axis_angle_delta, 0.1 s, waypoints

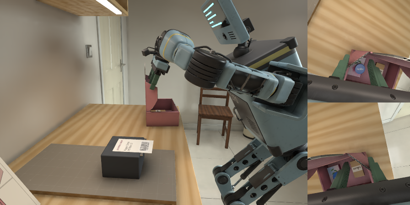R 568 -167 1056, 34 12 -93, -1 -99 -13, 44. L 548 74 1057, 35 -5 -93, 19 -97 13, 44. Base. Camera 503 926 1228, 4 -96 -29, -100 -4 1

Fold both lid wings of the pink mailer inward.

right position: 0.9 -1.7 2.9; rotation: 0.77 0.35 0.54 11.4; gripper: 3.0
left position: 0.5 1.8 2.8; rotation: -0.83 0.19 -0.53 11.6; gripper: 3.0
base: 0.0 0.0 0.0
